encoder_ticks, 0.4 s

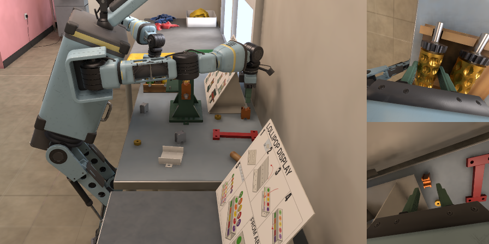R joints 118 7 -95 32 -81 89 -141, 685 -150 105, 1 8 -100, -25 -97 -8, 42. L joints 137 75 -123 136 -86 85 -41, 308 327 47, -16 3 -99, 97 -17 -17, 50. Torso joints 431. Base. Camera 141 -1623 762, 15 88 -45, 98 -17 0
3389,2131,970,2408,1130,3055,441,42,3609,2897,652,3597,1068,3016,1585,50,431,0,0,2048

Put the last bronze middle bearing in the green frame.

3379,2105,972,2355,1130,3048,415,42,3606,2898,649,3596,1066,3012,1583,41,430,0,0,2048
